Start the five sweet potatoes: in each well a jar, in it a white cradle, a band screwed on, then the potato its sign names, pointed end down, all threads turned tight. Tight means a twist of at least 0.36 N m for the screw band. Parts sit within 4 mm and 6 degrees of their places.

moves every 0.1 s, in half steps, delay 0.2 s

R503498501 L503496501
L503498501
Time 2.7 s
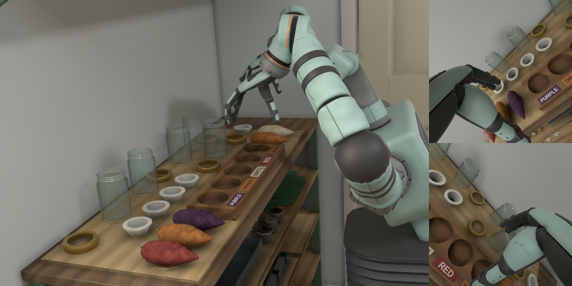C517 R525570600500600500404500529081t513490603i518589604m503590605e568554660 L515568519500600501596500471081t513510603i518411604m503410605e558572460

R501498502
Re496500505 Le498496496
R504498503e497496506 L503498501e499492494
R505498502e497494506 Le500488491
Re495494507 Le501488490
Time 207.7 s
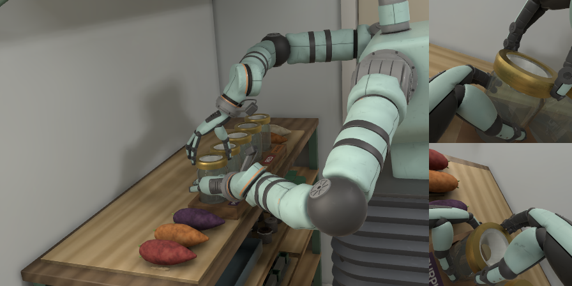C517 R489596541500600499400500509072t512498604i518582606m503582605e537542608 L489613540502540591600500498071t513501605i518415606m503419606e541583434

R502490504502504499500t499500500i500501500m500501500
R502482504500480500500t500499500i500502500m500502500
R504480503500456500500t500499500i500503500m500503500
R503488501500424500500t500498500i500503500m500503500 Lt501478500i499508502
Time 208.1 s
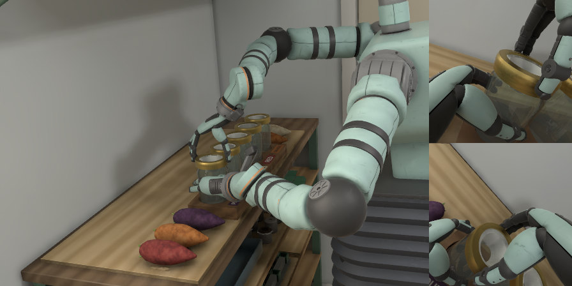C517 R489595541500600500405500531075t512496604i518583605m503583605e538540605 L489613540502540591600500498071t513501605i518416606m504419606e541583434

R503496501499402498500t500494499i500504499m500506500
R504498503500396500500m500504500
R504498503498396501500
R503496501497394499500
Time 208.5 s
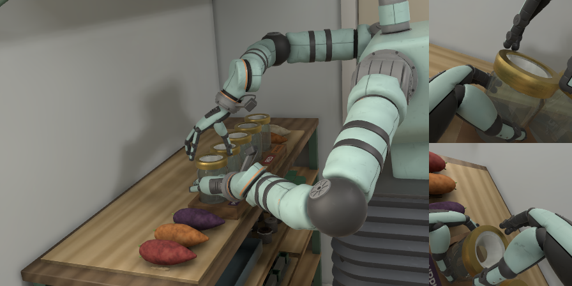C517 R489593541501600501404501472081t512492604i518588605m503588605e539548619 L489613540501540591600500498071t513501605i518416606m503419606e541583434

R501496502497394499500
R501498502498396501500
R501498502500396500500
R503496501500394500500
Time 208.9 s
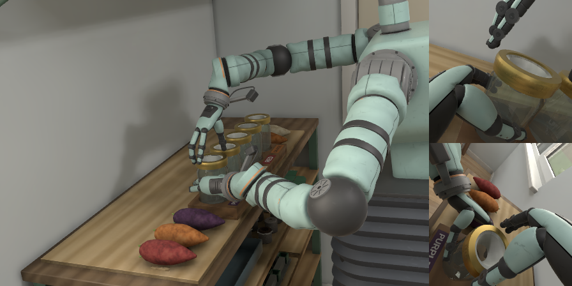C517 R489593541500600501453501412081t512490603i518589604m503589605e540557621 L489613540501541591600500498071t513501605i518416606m503419606e542583434

R504502500498406501500t500509501i500495501m500495500
R504512500498436501500i500490501m500489500
R504514500500464500500t500508501i500494501
R504506503t500501500i500496500m500495500
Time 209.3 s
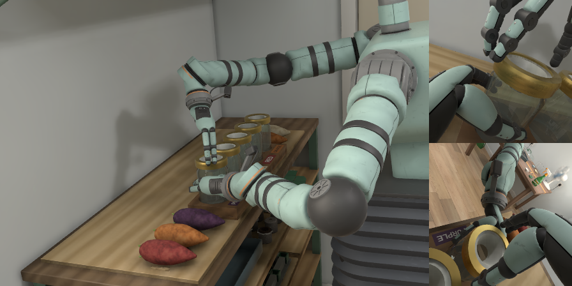C517 R489594541500600500522500403079t512494604i518585605m503586605e538558606 L489613540501540591600500498071t513501605i518416606m503419606e542583434

R504500503501496502500t500506501i500498500m501500500
Rt500514501i500494501m501498500
Rt500521501i500490501m501495500
Rt500522501i499488502m500494501
